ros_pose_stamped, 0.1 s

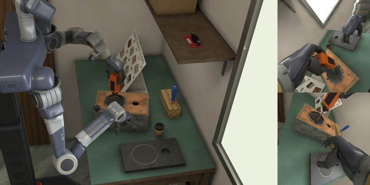R 407 -103 183, 0 0 -100, 51 86 0, 60, tips 15 9 124, 24 84 126, 6 85 126, -10 41 66, -21 40 59. L 413 100 325, 1 -1 -100, -86 50 -1, 34, tips 7 -21 123, 25 -68 125, 7 -72 125, -10 -43 55, -22 -41 51. Base. Camera 156 -1340 1415, 20 76 -62, 97 -22 6
right_pose: {position: {x: 0.4074, y: -0.1028, z: 0.1830}, orientation: {x: -0.262, y: -0.965, z: 0.000, w: 0.001}}
right_gripper: {position: 0.0603}
right_thumb: {thumb_x: 0.0152, thumb_y: 0.0092, thumb_z: 0.1245}
right_index: {index_x: 0.0239, index_y: 0.0844, index_z: 0.1255}
right_middle: {middle_x: 0.0063, middle_y: 0.0846, middle_z: 0.1255}
right_ring: {ring_x: -0.0101, ring_y: 0.0405, ring_z: 0.0659}
right_little: {little_x: -0.0213, little_y: 0.0396, little_z: 0.0591}
left_pose: {position: {x: 0.4132, y: 0.0998, z: 0.3255}, orientation: {x: -0.498, y: 0.867, z: -0.006, w: 0.003}}
left_gripper: {position: 0.0342}
left_thumb: {thumb_x: 0.0067, thumb_y: -0.0212, thumb_z: 0.1232}
left_index: {index_x: 0.0251, index_y: -0.0684, index_z: 0.1250}
left_middle: {middle_x: 0.0073, middle_y: -0.0723, middle_z: 0.1251}
left_ring: {ring_x: -0.0101, ring_y: -0.0434, ring_z: 0.0554}
left_little: {little_x: -0.0218, little_y: -0.0415, little_z: 0.0508}
base: {forward: 0.0000, left: 0.0000, turn_left: 0.000}

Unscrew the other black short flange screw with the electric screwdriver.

right_pose: {position: {x: 0.4098, y: -0.1022, z: 0.1822}, orientation: {x: -0.262, y: -0.965, z: 0.000, w: 0.001}}
right_gripper: {position: 0.0609}
right_thumb: {thumb_x: 0.0152, thumb_y: 0.0088, thumb_z: 0.1244}
right_index: {index_x: 0.0239, index_y: 0.0850, index_z: 0.1255}
right_middle: {middle_x: 0.0063, middle_y: 0.0848, middle_z: 0.1255}
right_ring: {ring_x: -0.0101, ring_y: 0.0406, ring_z: 0.0661}
right_little: {little_x: -0.0210, little_y: 0.0396, little_z: 0.0591}
left_pose: {position: {x: 0.4148, y: 0.1009, z: 0.3305}, orientation: {x: -0.498, y: 0.867, z: -0.005, w: 0.001}}
left_gripper: {position: 0.0195}
left_thumb: {thumb_x: 0.0192, thumb_y: -0.0695, thumb_z: 0.1013}
left_index: {index_x: 0.0210, index_y: -0.0452, index_z: 0.1167}
left_middle: {middle_x: 0.0052, middle_y: -0.0467, middle_z: 0.1147}
left_ring: {ring_x: -0.0101, ring_y: -0.0429, ring_z: 0.0556}
left_little: {little_x: -0.0214, little_y: -0.0414, little_z: 0.0509}
base: {forward: 0.0002, left: 0.0001, turn_left: 0.000}
